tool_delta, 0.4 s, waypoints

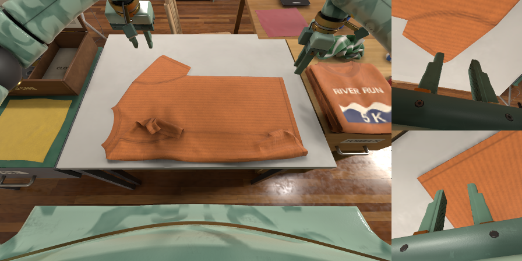R 349 380 436, -1 100 -8, -28 -8 -96, 31. L -170 326 480, -1 96 26, -100 -2 1, 36. Base. Head 0 63. Camera 1270, 0 89 45, 100 0 0

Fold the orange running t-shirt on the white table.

R500493562500500500500 L514499561500500500500 B500500500
